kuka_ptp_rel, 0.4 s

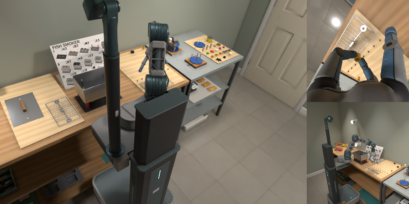R joints 83 -50 21 101 7 59 -32, 393 -394 158, -4 -5 -100, 99 -11 -4, 12, tips 0 -16 156, 103 0 154, 0 15 157, -107 0 151. Torso joints 593. Base. Camera -631 461 1063, 55 -48 -68, -59 -80 9

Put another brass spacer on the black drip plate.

PTP_REL {A1 -5.18, A2 -7.02, A3 -10.98, A4 7.24, A5 0.43, A6 4.14, A7 6.37}
GRIP(0.1)
SET_index({index_x -0.6, index_y 0.0, index_z -0.1})
SET_ring({ring_x 6.8, ring_y 0.0, ring_z 3.7})
